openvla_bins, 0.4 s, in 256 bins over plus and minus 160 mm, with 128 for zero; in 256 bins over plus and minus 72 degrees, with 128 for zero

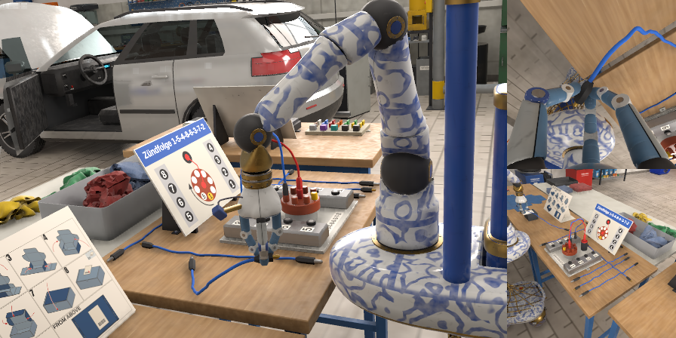R 20 171 1102, 8 95 31, -3 -30 95, 8, tips 0 -26 144, 4 1 146, -6 1 147. Base. Camera 1496, -9 -95 -30

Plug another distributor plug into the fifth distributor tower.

181 116 87 124 104 119 51 128 128 128 128 128 128 128 128 128 128 128 128
